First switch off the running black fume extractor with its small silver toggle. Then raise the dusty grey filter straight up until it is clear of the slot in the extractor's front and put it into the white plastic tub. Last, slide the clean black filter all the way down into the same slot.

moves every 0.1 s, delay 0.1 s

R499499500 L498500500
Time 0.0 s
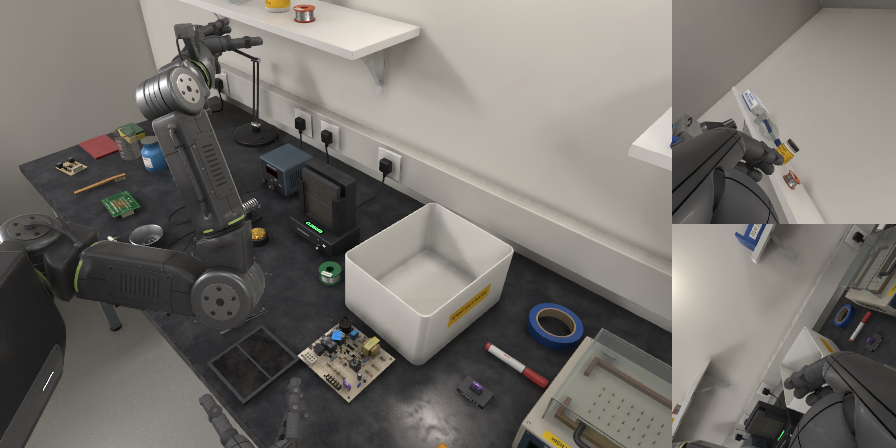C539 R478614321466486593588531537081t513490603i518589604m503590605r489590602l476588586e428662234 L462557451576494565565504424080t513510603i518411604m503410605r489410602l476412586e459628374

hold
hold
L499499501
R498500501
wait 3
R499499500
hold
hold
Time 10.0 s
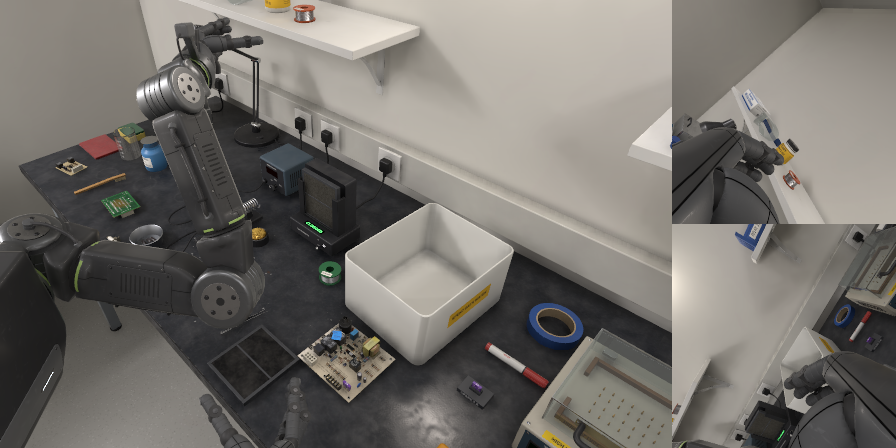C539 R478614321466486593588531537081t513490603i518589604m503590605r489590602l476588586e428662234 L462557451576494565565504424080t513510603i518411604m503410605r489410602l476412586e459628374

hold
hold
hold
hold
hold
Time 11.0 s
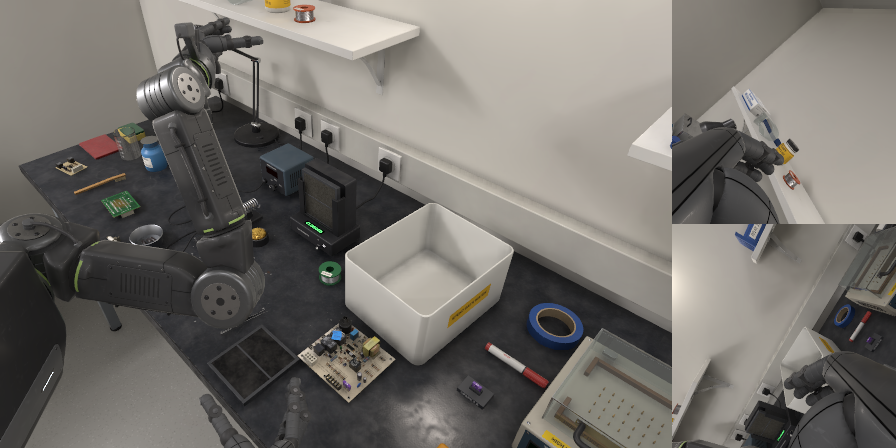C539 R478614321466486593588531537081t513490603i518589604m503590605r489590602l476588586e428662234 L462557451576494565565504424080t513510603i518411604m503410605r489410602l476412586e459628374

hold
hold
hold
hold
hold
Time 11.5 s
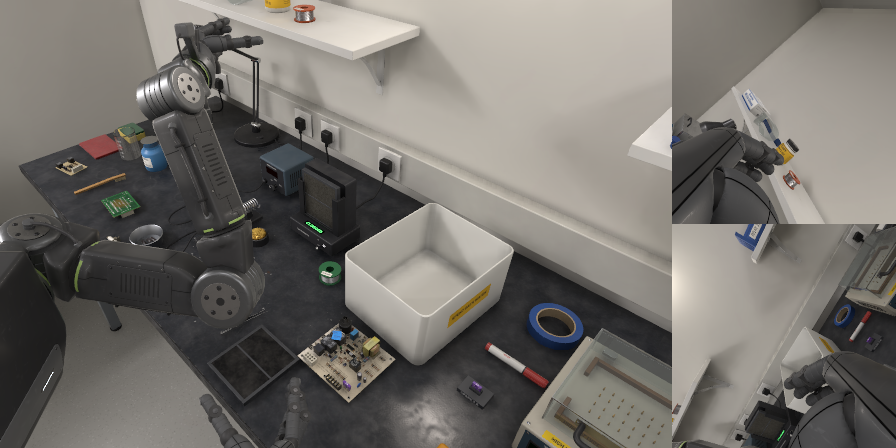C539 R478614321466486593588531537081t513490603i518589604m503590605r489590602l476588586e428662234 L462557451576494565565504424080t513510603i518411604m503410605r489410602l476412586e459628374

hold
Lr500502500
Li501500500m501500500r500521501l501508504
Li502500500r501546487l503534504
Lm502500500r502551465l506553487
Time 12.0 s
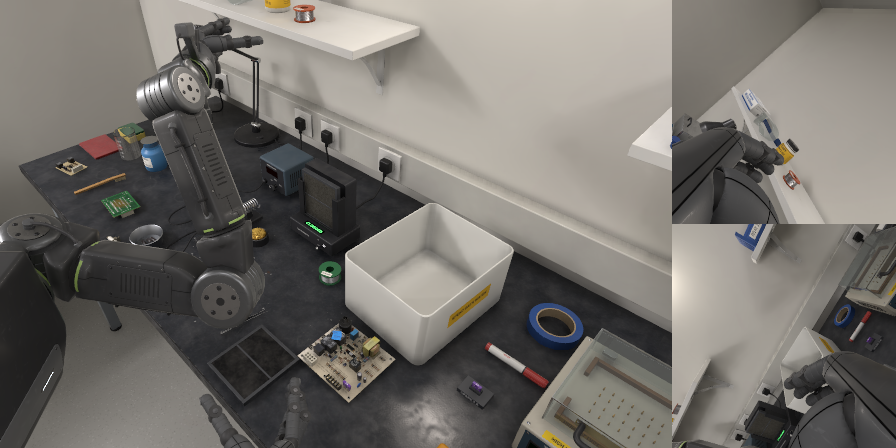C539 R478614321466486593588531537081t513490603i518589604m503590605r489590602l476588586e428662234 L462557451576494565565504424080t513510603i518411604m503410605r489415603l477413586e459628374

Lr502535454l505545465
Lr501513466l503524463
Lr501502488l500503476
Lr500500498l500499491
L499500501t500498501i500505501m500503500r500500498l500499496
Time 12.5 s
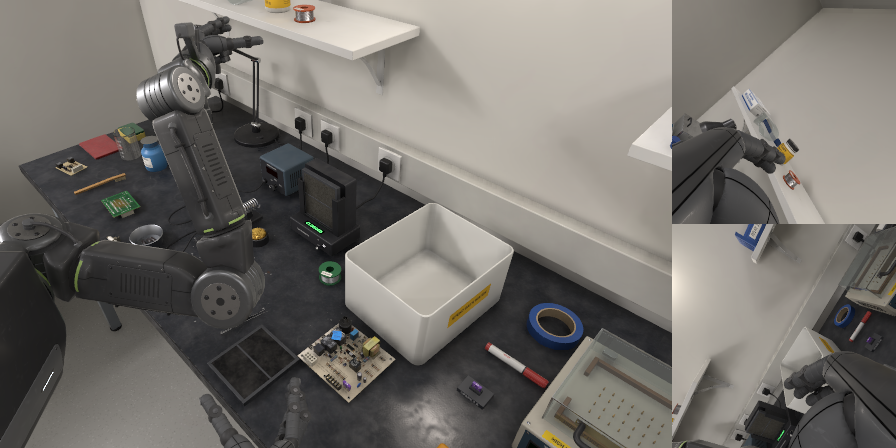C539 R478614321466486593588531537081t513490603i518589604m503590605r489590602l476588586e428662234 L462557451576494565565504424080t513511603i520411604m505410605r491467558l482468555e459628374

L502500505t500495501i500508501m500505500e500502506
L506500509m500505500e501506513
L509500512t500495501i500505500m500505500r500500499e501506518
L510500513t500494500i500505500m500505500e501507519
L507500510i500505500m500505500
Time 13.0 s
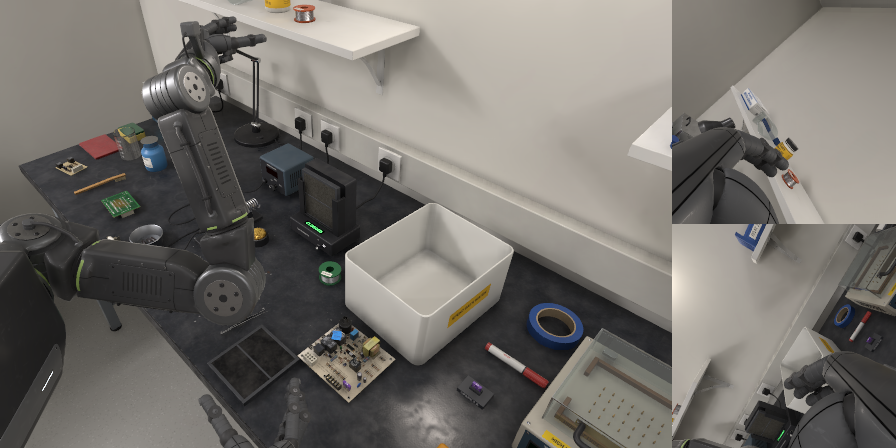C539 R478614321466486593588531537081t513490603i518589604m503590605r489590602l476588586e428662234 L464557453576494565565504425075t513506604i520419605m505416605r492467556l482467551e460629377

Lt500495500i500505500m500505500
Lt500495500i500505500m500505500
Lt500494500i500505500m500505500
Li500505500m500505500
Lt500495500i500505500m500505500
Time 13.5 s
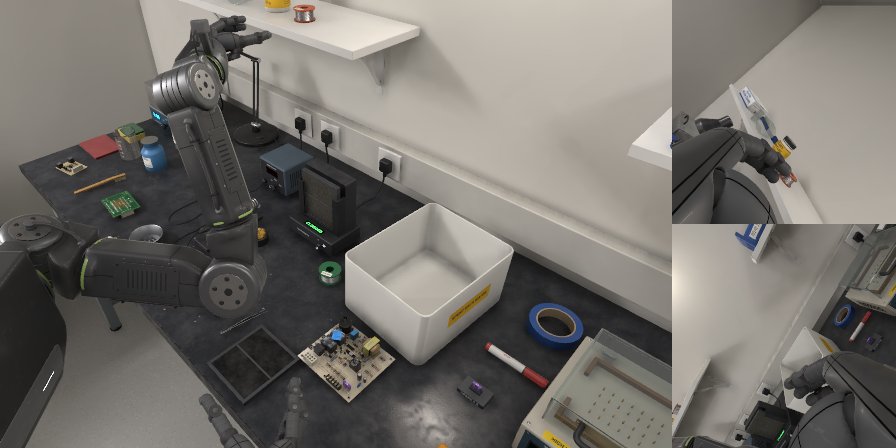C539 R478614321466486593588531537081t513490603i518589604m503590605r489590602l476588586e428662234 L466557455576494565565504424057t513496604i520428605m505424605r492467556l482467551e460630380

Lt500495500i500505500m500505500
Lt500495500i500505500m500505500
L497499500t500495500i500505500m500505500
Lt500495500i500505500m500505500
Lt500496500i500505500m500505500
